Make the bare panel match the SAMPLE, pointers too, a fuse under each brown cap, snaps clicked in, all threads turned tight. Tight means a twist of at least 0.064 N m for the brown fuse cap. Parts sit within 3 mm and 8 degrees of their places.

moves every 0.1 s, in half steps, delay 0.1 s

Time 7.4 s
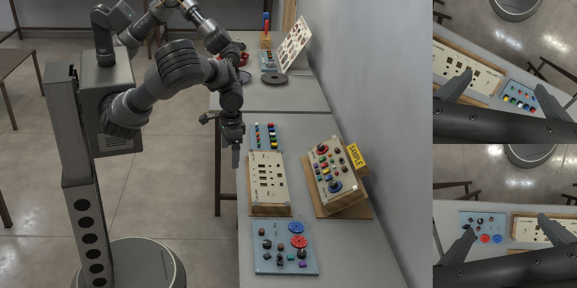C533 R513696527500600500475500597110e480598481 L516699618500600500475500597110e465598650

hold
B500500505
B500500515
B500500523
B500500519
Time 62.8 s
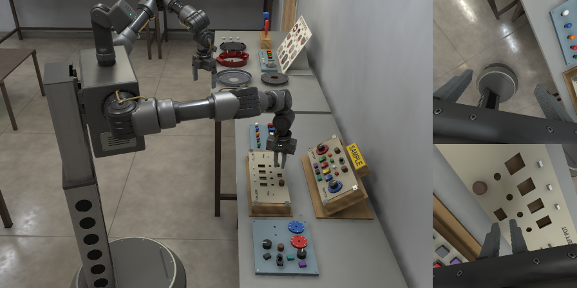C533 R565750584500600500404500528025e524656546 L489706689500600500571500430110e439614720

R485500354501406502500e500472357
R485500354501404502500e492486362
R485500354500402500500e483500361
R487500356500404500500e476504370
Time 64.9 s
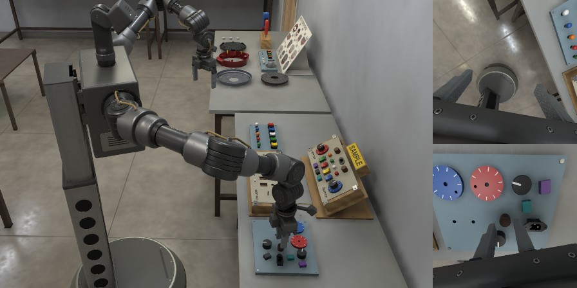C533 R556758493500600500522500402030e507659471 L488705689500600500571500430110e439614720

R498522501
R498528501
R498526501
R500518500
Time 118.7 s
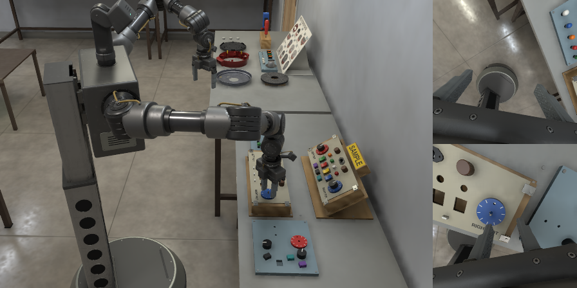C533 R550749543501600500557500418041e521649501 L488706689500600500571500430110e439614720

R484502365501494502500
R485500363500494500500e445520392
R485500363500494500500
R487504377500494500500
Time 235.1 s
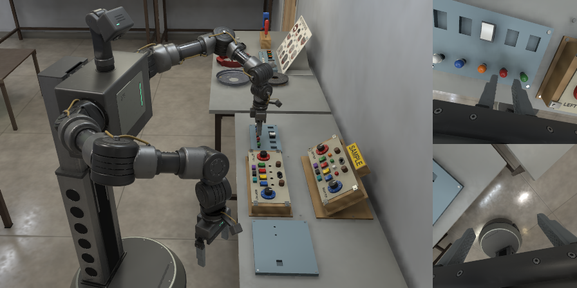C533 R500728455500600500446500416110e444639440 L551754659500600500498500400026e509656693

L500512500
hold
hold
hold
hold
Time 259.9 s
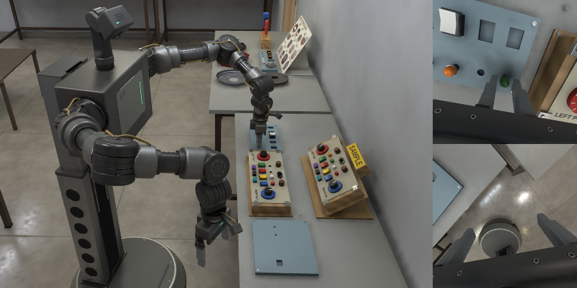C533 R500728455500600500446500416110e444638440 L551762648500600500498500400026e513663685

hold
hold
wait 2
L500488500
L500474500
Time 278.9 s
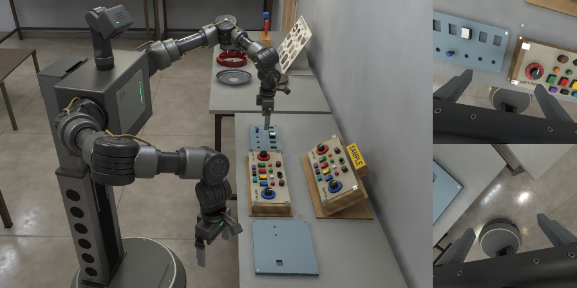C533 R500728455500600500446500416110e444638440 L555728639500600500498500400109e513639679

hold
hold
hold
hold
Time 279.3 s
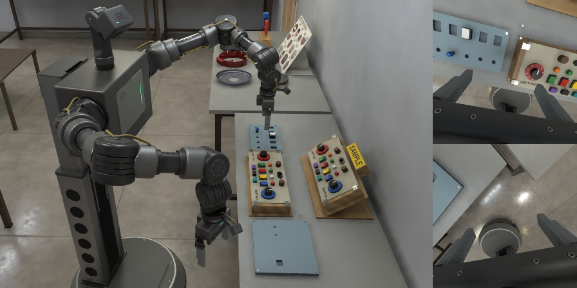C533 R500728455500600500446500416110e444638440 L556728639500600500498500400109e513639679

hold
hold
hold
hold
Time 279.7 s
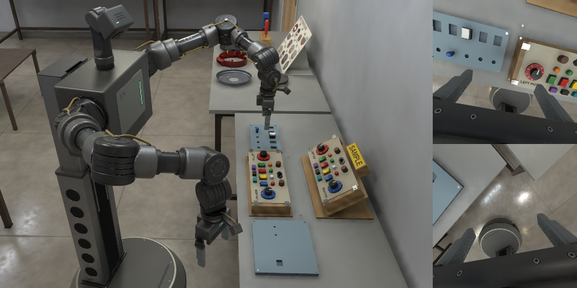C533 R500728455500600500446500416110e444638440 L556728639500600500498500400109e513639679

done
